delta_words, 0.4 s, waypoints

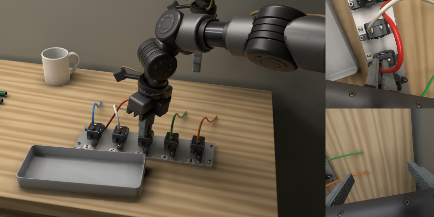R 123 603 1170, 0 100 0, 16 0 99, 110. L -18 686 935, -11 99 8, 61 0 80, 7. Camera 753, 2 55 83, 100 -4 0

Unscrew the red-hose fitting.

R right 0 L right 1 down 1 tipaway 5 ccw 38 tipright 3 close 7
